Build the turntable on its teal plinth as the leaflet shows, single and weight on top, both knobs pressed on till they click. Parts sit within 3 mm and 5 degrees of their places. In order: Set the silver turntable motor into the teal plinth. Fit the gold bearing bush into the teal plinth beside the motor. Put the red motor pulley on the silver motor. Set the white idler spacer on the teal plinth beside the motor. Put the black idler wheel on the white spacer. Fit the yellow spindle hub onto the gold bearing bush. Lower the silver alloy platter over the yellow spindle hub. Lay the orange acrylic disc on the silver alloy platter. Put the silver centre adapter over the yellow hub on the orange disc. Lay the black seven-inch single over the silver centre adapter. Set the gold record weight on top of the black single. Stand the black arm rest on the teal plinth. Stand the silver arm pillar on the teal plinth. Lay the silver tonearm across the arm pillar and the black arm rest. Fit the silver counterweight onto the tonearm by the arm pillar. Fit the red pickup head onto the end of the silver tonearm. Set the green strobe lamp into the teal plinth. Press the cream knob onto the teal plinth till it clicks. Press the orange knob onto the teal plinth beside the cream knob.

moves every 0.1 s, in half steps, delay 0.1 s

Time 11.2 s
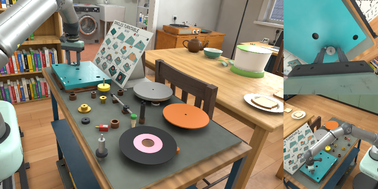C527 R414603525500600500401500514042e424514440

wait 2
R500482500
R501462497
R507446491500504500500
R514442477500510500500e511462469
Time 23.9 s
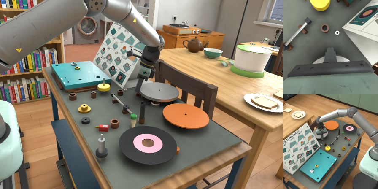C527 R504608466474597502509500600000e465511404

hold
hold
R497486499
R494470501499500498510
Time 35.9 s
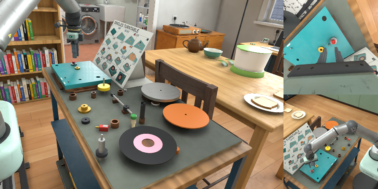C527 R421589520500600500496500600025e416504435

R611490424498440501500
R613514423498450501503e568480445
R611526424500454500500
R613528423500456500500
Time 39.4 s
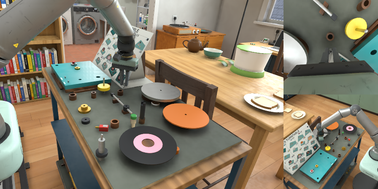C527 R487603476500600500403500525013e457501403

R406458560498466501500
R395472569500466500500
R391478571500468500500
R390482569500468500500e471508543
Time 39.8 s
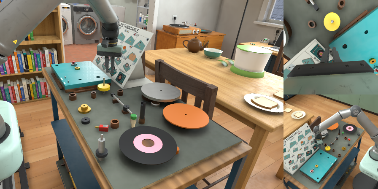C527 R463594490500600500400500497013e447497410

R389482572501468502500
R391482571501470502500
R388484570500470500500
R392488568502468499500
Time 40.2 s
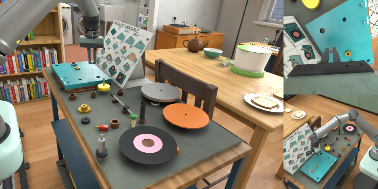C527 R438590506500600500404500473013e439501421

R399498565502466499500
R418516553500468500500
R440528537500474500500
R466526521501482502500
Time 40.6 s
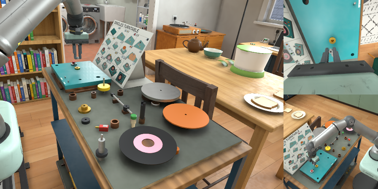C527 R420593518500600500413500452013e432507432

R483518512501488502500
R493508505
hold
hold
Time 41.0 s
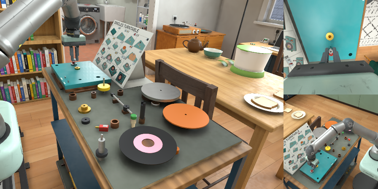C527 R418595519500600500415500447013e431509434

hold
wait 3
R502508499
R502516499
R502518499
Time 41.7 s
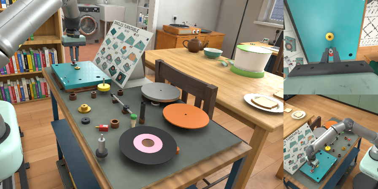C527 R418597519500600500415500447013e431510434

R500516500
R500520500
R500526500
R500520500e506512504
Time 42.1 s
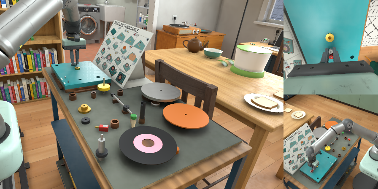C527 R418601519500600500415500447013e432512435

R500514500e505508502
R500508500e503504501
Re501500502
hold
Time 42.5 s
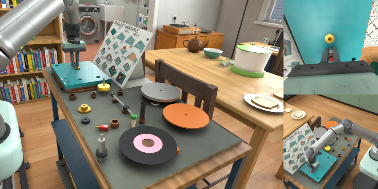C527 R418603519500600500415500447013e432513435

hold
hold
R500502500500500500511
hold
R500500500
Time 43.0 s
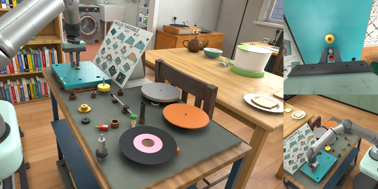C527 R418603519500600500415500447024e432513435

hold
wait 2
R500482500
R502464495
R510452474499508498500
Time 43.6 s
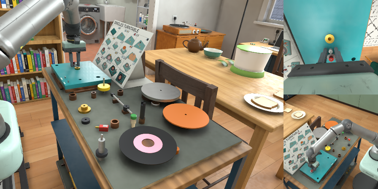C527 R418600519500600500415500447024e432511434

R521450447497516497500
R535454413492526497500
R543464388489532496503
R547480375489532496500e511434415
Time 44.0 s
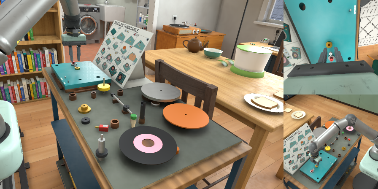C527 R424590505502600496408500460024e434496421

R546494374490530498505
R548506373491524499500
R548514373493520499505
R546518374493520499500
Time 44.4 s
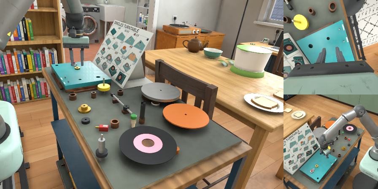C527 R433589480502600491402500478032e434487407

R546518374492522501504
R547518375492520501500
R548518375493520499503
R545520376493522499500
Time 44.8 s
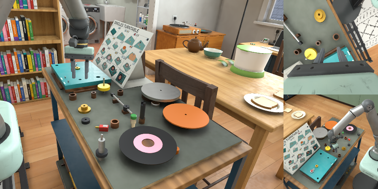C527 R444594449501599485400500495044e431477388

R544522374492524501500e496484450
R544526379490528502500
R542530384490532502500
R533528405490528502500
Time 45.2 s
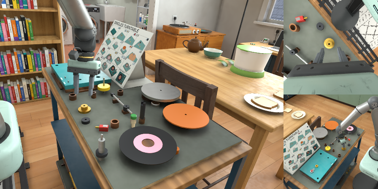C527 R454599422496598480401499516044e431474378

R525520426492522501500
R517514453496514500500
R510508474497508499500
R504502489
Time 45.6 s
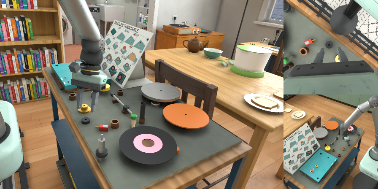C527 R459603408492597476404499530044e433475376

hold
R500500500
hold
hold
hold
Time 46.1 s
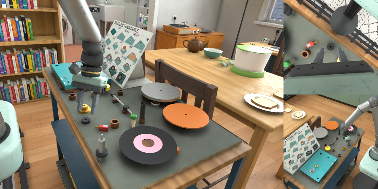C527 R459604407492597476405500531044e433475376

R498516496
R497534493
R496540491
R496534491
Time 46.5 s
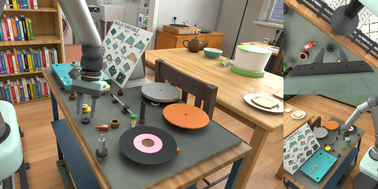C527 R459608406492597476405500531044e435476377

R498520494
hold
hold
R500500500500500500460
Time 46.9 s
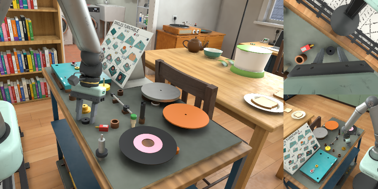C527 R459612405492597476405500531044e439478379

R500500500500500500460
R500500500500500500461
hold
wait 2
R500482504
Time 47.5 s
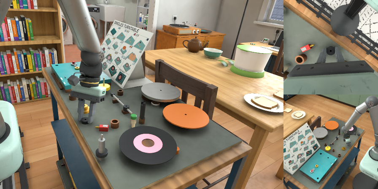C527 R459612405492597476405500531029e439478379

R495464513500498500500
R486448539500494500500
R477440569498490501500
R465448596498488501500
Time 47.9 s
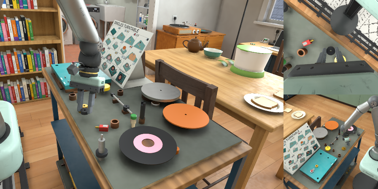C527 R456601413493597475404500527029e431475378

R458462614500490500500
R456474621500492500500e516518548
R456482626501490502500
R456486626501490502500
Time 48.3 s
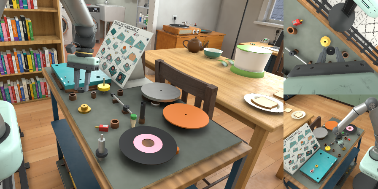C527 R446595439495596474402500519029e433478389

R453488625502492499500
R453488625502492499500
R456486626500490500500
R456486626500490500500
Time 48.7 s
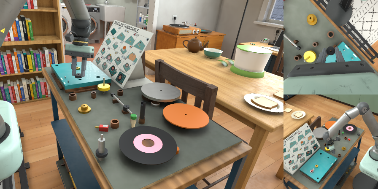C527 R437592464497596474401500513029e435484401

R454486626503492501500
R455486624503492501500e491562585
R457488623502492499500e483570588
R457498623502490499500
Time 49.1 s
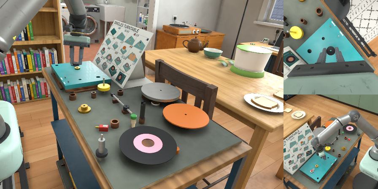C527 R426588495498597474400500506029e433501425

R457508618502488499500
R465522596500490500500
R475530569500490500500
R488524542
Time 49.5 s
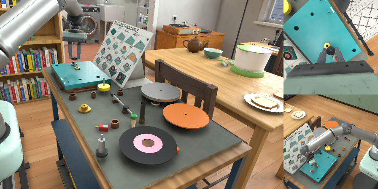C527 R418592516500596473400499498029e424519443

R495516524502496499500
hold
R499502503
hold
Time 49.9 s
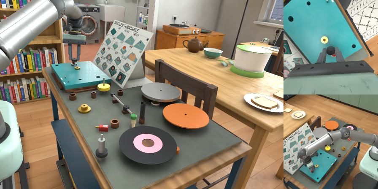C527 R417594519501597474400500496029e422522445

hold
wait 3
R501508502
R503516501
R502520499
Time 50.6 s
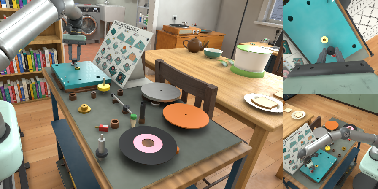C527 R417595519501597474400500497029e422523445

R500518500
R500516500
R500514500
R500508500
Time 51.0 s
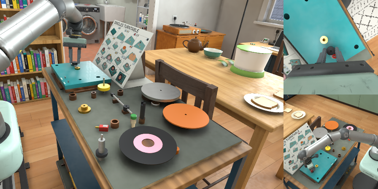C527 R418599519501597474400500496029e422524446

hold
hold
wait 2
R500500500500500500511
hold
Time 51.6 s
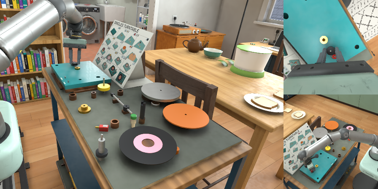C527 R418600519501597474400500497034e422524446

hold
hold
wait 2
R500482504
R502462506
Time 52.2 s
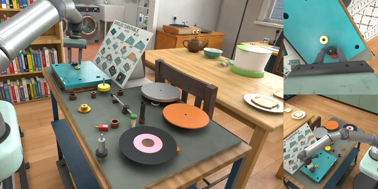C527 R418598520501597474400500497040e422524446

R515448494504502500500
R532444473506504499504
R555444441511508500500
R573454416513510501510e566398400
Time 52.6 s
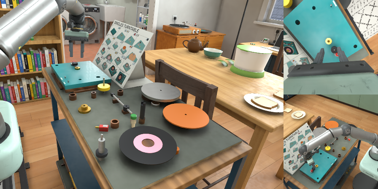C527 R422588516500598478400500499044e424517442

R584468401513508501500
R585484398511506500511
R584488396508506499500
R587490397509508501506
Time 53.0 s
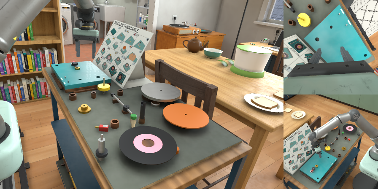C527 R441582494500599488400500505065e436496419

R586502400511508500500
R581516404511508500500e516464417
R566526421510508498500e515478435
R551528441508506499500
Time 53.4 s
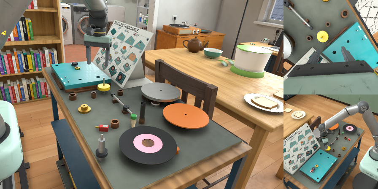C527 R460585471500600497401500512071e441484395

R531522465506504499500
R518512481
R508506492
hold
